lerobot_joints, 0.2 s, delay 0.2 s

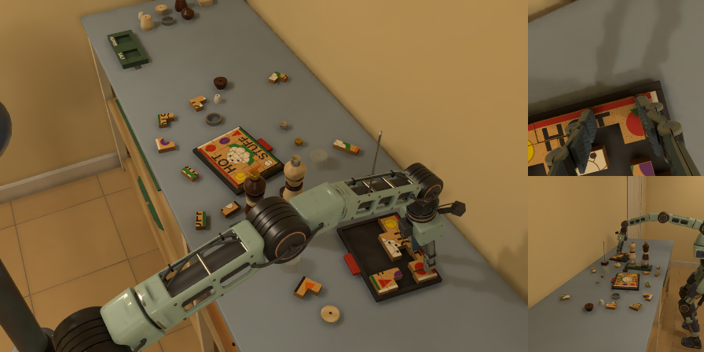R joints -6 71 -4 35 1 60 12, 791 51 50, 24 -3 -97, -13 -99 0, 51. Torso joints 387. Base. Camera 98 -494 1135, 30 63 -72, 90 -44 0
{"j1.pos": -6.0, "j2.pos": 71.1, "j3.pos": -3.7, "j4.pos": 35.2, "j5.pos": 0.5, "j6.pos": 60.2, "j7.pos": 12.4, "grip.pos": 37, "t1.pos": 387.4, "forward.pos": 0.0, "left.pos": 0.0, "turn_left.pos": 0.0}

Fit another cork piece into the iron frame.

{"j1.pos": -6.0, "j2.pos": 71.1, "j3.pos": -3.7, "j4.pos": 35.2, "j5.pos": 0.5, "j6.pos": 60.1, "j7.pos": 12.4, "grip.pos": 48, "t1.pos": 387.4, "forward.pos": 0.0, "left.pos": 0.1, "turn_left.pos": 0.0}
